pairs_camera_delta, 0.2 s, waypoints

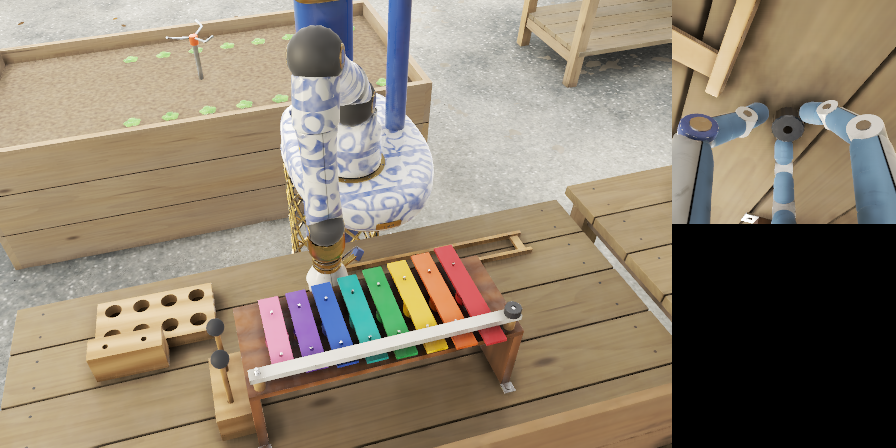R -13 192 1313, 3 74 67, 26 64 -72, 32, tips 0 -24 147, 21 12 147, -21 12 147. Base. Camera 1040, -3 -74 -67

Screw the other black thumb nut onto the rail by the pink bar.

position x=+0 y=+1 z=-1 grip=+1 thumb thumb_x=+0 thumb_y=+0 thumb_z=+0 index index_x=+0 index_y=+0 index_z=+0 middle middle_x=+0 middle_y=+0 middle_z=+0 | base forward=+0 left=+0 turn_left=+0.0
